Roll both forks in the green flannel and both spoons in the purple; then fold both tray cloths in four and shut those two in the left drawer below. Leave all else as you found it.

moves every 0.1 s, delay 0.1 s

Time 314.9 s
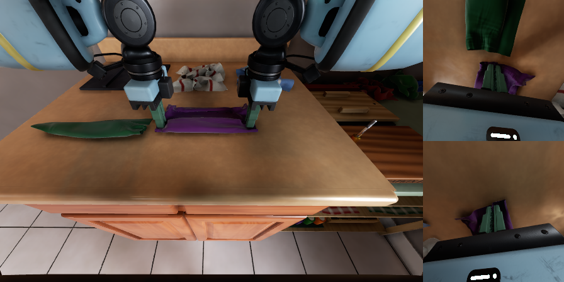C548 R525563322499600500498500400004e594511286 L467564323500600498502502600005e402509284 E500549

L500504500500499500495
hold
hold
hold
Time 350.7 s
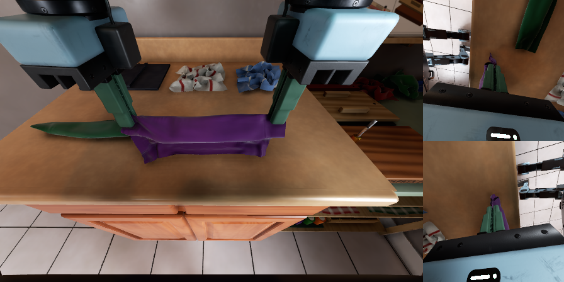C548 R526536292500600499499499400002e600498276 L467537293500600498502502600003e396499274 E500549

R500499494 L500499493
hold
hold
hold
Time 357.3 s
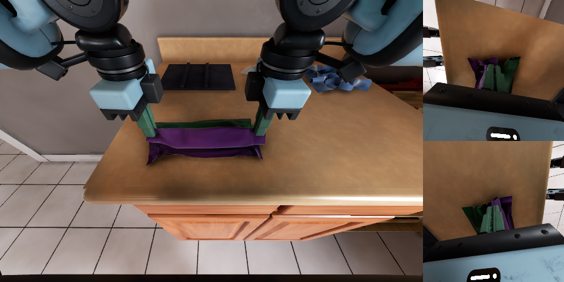C548 R526555305500600505499505400002e600508281 L467556306500600504501496600003e396509279 E500549

R500504495506500500500 L500504495506500500500
R500502494507500500500 L500502494506501500500
R500501493506500500500 L500501493506501499500
R500501493505500500500 L499502493506500499500
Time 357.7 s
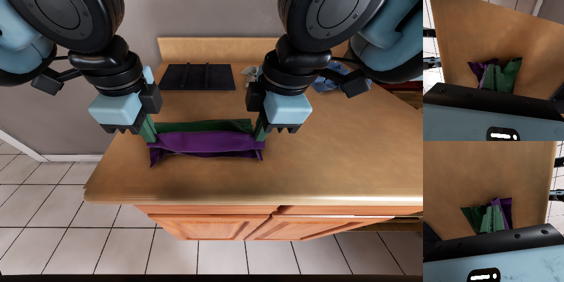C548 R526556303500599514499514401002e602507280 L468557303501599513502487599003e394508278 E500549

R500502492505500500500 L499502493506500500500
R500502492506500500500 L500502492505500500500
R501502492506500500500 L500503492505500500500
R501503493505500500500e502505501 L500504493505500500500
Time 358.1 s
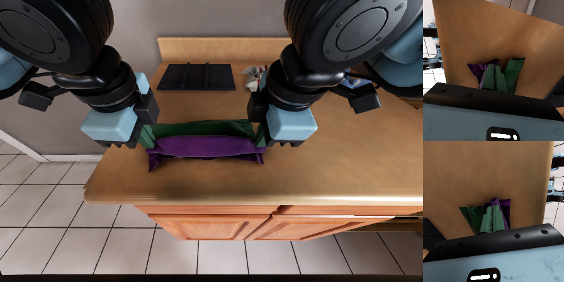C548 R526557299500597522499522403002e603506279 L467558300501598521502479598003e392508276 E500549

R500505493504500500500e501508503 L500504493505500500500
R500506494504500500500 L500505494505500500500e498505501
R500505494505500500500 L500505495505500500500e498508503
R500505495505500499500 L499506495504500500500e497507502
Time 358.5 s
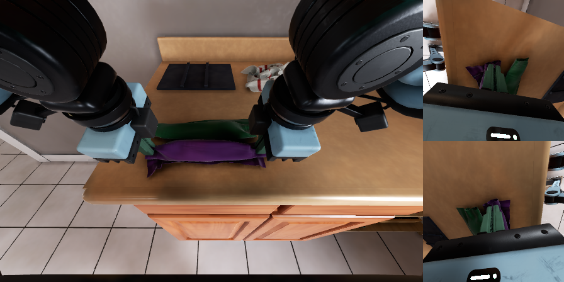C548 R526559296500596529499529404002e603508279 L468560297501596528502472596003e391509277 E500549

R500506495504500499500 L499506495504500500500e498503500
R499505497 L499505497
R500504498501500500500 L500503498501500500500
L500502499
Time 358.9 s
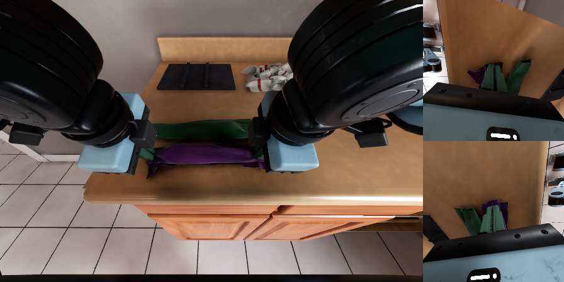C548 R526561295500594533499533406002e603507280 L467561296501595532501468595003e391510277 E500549

hold
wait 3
R501501500
hold
hold
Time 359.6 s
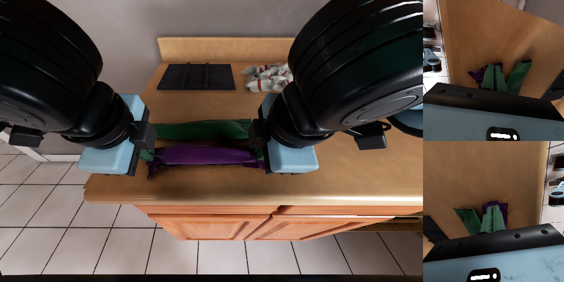C548 R526561295500594533499533406002e603508280 L467562296501595532502468595003e391510277 E500549

hold
R500500500500500500510 L500501500500500500510
R500498499500500500513 L499500500500500501512
R501495499 L499497500
R502492499499500500503 L498494499499500500503
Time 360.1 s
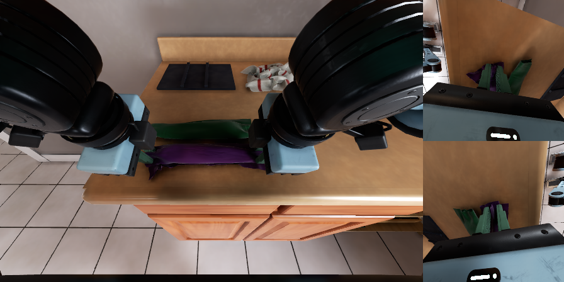C548 R526560295500594533499533406015e603507279 L467561295500595532502468595015e391510277 E500549

R503489500497500500500 L497490499497500500500
R504485501496500500503 L496486500496500500503
R505481502495500500500 L495482502495500500500
R506478504494500500503 L493478504494500501503
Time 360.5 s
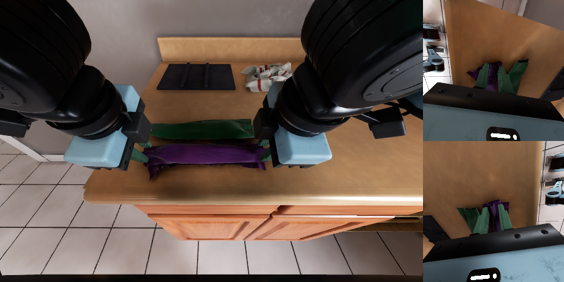C548 R528555295500596529499529404021e605506277 L466556295501596528502472596021e389508275 E500549

R507477508494500500500 L493476507493500501500
R508476511494500500500 L493476510493500500500
R506476515495500500500 L493476514495500500500e502492497
R505478518497500500504 L494477517497499500504
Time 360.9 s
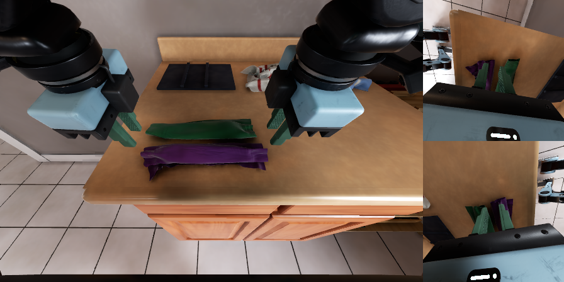C548 R531545298500598520499520402024e606505276 L462546299501598518502482598024e389506273 E500549

R504479519498500500500 L495479519
R504481519e495493499 L496482519499500500500
R503485516 L497485516
R502489511500500500500 L497489512499500500500
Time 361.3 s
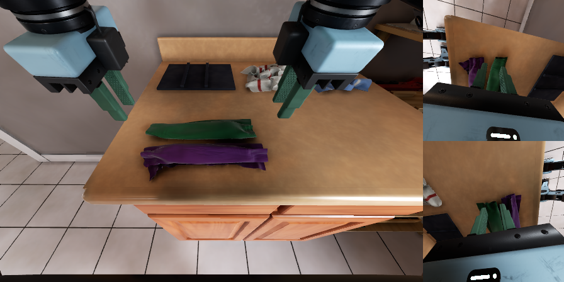C548 R532536307500599517499517401028e604502276 L460537307501599515501485599028e392504274 E500549

R501494506 L498494507
hold
hold
hold
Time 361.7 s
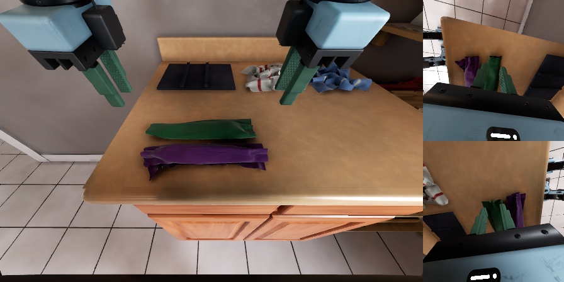C548 R533534309500599517499517401028e603502276 L459535310501599515502485599028e392504274 E500549

hold
hold
L501500500
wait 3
B500499500
B500496500
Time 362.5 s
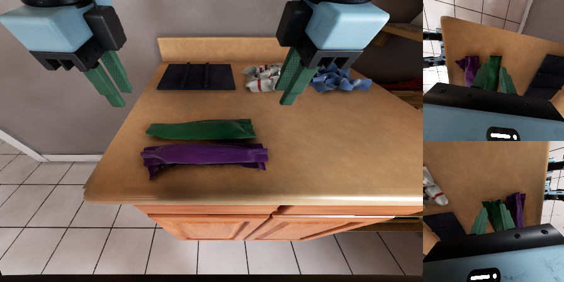C548 R533534309500599517499517401028e604502276 L460535310501599515501485599028e392504274 E500549

B500491500
B500486500
B500481500
B500478500
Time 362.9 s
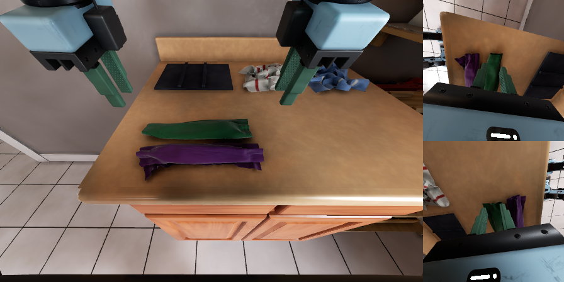C548 R533534309500599517499517401028e605502276 L460535310501599515501485599028e394504274 E500549

B500474500
B499471500
B499468500
B500466500
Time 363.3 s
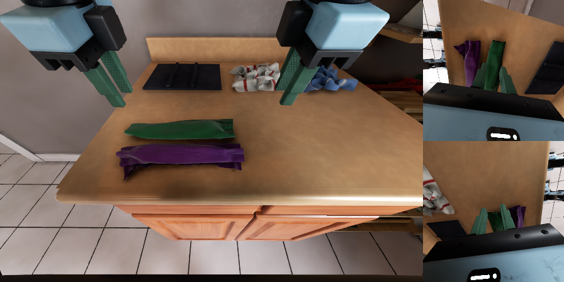C548 R533534309500599517499517401028e605502276 L460535310501599515501485599028e394504274 E500549

B500464500
B500463500
R500500500 B499463500
B499463500
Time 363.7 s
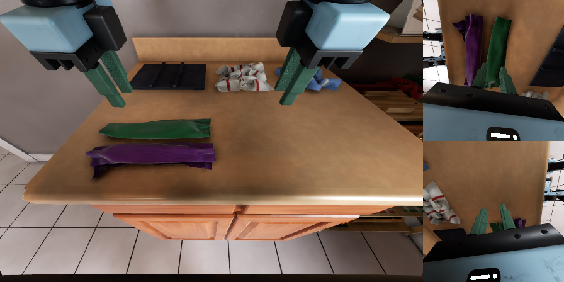C548 R533534309500599517499517401028e605502276 L460535310501599515501485599028e394504274 E500549

B500463500
B500464500
B500467500
B500469500
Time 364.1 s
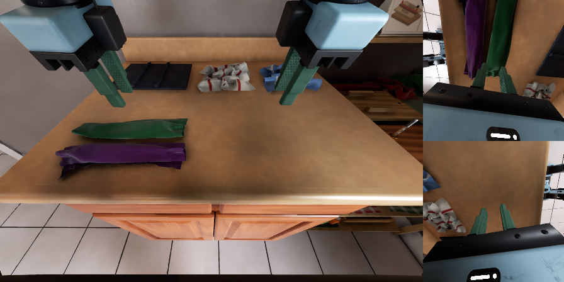C548 R533534309500599517499517401028e605502276 L459535310500599515501485599028e394504274 E500549

B500472500
B499475500
B499479500
B500483500
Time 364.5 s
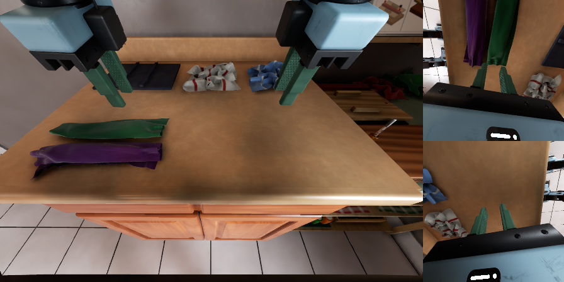C548 R533534309500599517499517401028e604502276 L459535310500599515501485599028e393504274 E500549

B500487500
B500492500
hold
hold
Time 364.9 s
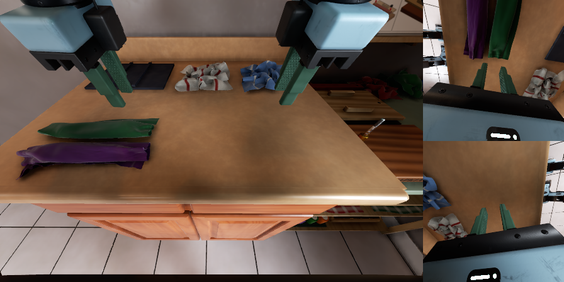C548 R533534309500599517499517401028e603502276 L459535310500599515501485599028e392504274 E500549

hold
hold
hold
hold
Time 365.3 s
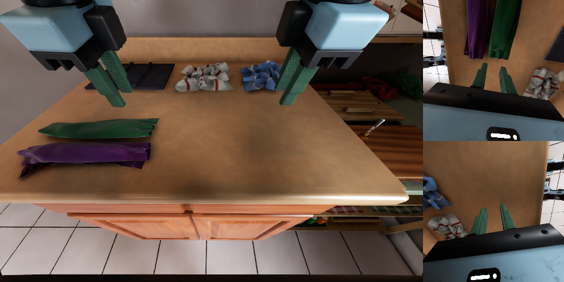C548 R533534309500599517499517401028e603502276 L460535310501599515501485599028e392504274 E500549

hold
R499500502500502500500 L500500502500498500500
R499501505500505501500 L501501505500495499500
R498501507500509502500 L502501507501491498500
R497502509501512503500 L502502509501488497500
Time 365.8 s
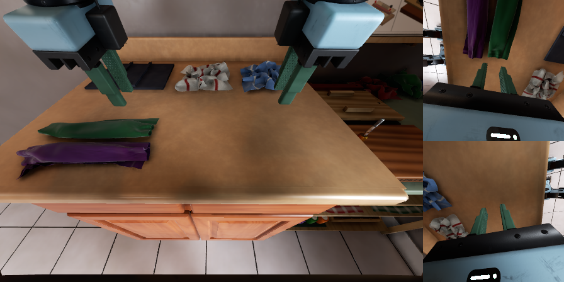C548 R532534310500599517493517402028e603502277 L460535311501599515496485599028e393504275 E500549

R497502511501514503500 L502502510501486497500
R497502511500515503500 L502502511501485497500
R496502511500516503500 L502502511501485496500
R496501512501516503500 L502502511501485496500
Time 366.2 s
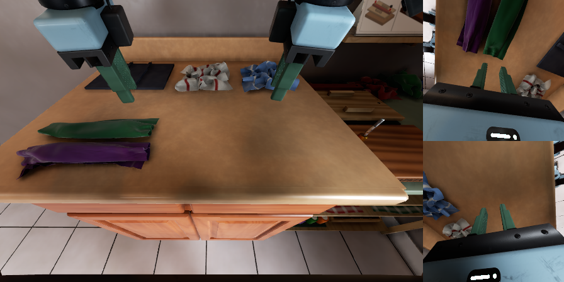C548 R531535315499598518472517405028e600502278 L461536315502599516475485596028e394504276 E500549

R497501512501515503500e496498501 L502501512501484497500
R497502512501515504500e496496500 L503501512501485497500
R496502511501515504500 L503502511501485497500
R496501511501515503500 L502502511501485496500e504497501
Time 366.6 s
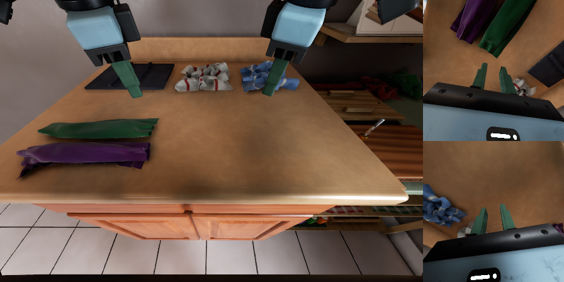C548 R530536320498598519450516415028e598501279 L462537321503598517453486587028e396504277 E500549

R497502512501515503500 L502502512501485496500
R497502512501515503500 L502501512501485497500
R497502512500515503500 L502502511501485497500
R496501512500515503500 L502502511501485497500
